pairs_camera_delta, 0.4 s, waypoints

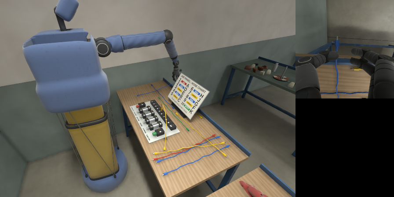R 370 -213 1912, 13 81 57, 39 48 -78, 31, tips 0 -28 159, 15 26 161, -15 26 160. Base. Camera 1847, -2 -82 -57

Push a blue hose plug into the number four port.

position x=+9 y=-12 z=+29 rotation rx=+3.9 ry=+16.5 rz=-22.2 grip=+1 index index_x=+0 index_y=+0 index_z=+0 middle middle_x=+0 middle_y=+0 middle_z=+0 | base forward=+0 left=+0 turn_left=+0.0
